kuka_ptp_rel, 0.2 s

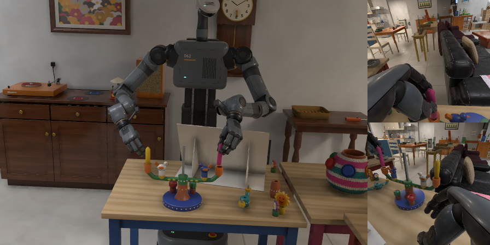R joints -3 44 -11 110 67 -50 15, 520 -227 155, -8 57 -82, 99 16 1, 39, tips 17 19 124, 26 75 125, 6 75 125, -13 40 67. L joints 27 30 -34 97 13 -61 81, 679 119 239, 24 -45 -86, -91 -42 -3, 10, tips 17 -34 123, 25 -62 125, 6 -59 125, -14 -42 56. Torso joints 736. Base. Camera 2115 69 754, -96 -7 -28, -8 100 3

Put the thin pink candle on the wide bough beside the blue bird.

R: PTP_REL {A1 0.04, A2 -0.01, A3 -0.02, A4 -0.05, A5 -0.01, A6 0.00, A7 0.00}
R: GRIP(39.3)
L: PTP_REL {A1 -0.87, A2 -0.38, A3 -0.91, A4 -0.34, A5 -3.73, A6 1.67, A7 0.86}
L: GRIP(0.0)
